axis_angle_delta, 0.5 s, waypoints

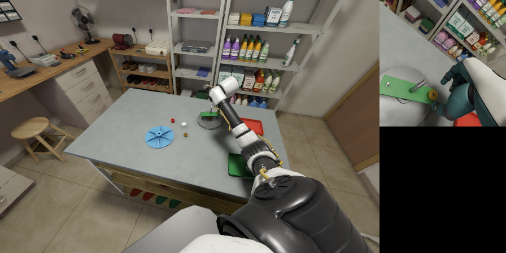R 511 -553 954, 0 0 -100, 71 -71 0, 23, tips 15 20 124, 15 74 125, 7 43 74, -10 40 66, -21 39 60. Base. Head -33 45. Camera 74 -51 1460, 57 -38 -73, -54 -84 1

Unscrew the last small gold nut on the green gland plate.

position: 0.0 -0.4 -1.0; rotation: -0.08 -0.06 -0.99 2.0; gripper: 2.1; thumb: 0.0 0.2 0.0; index: 0.0 -0.2 0.0; middle: 0.0 0.0 0.0; ring: 0.0 0.0 0.0; little: 0.0 0.0 0.0
base: 0.0 0.0 0.0
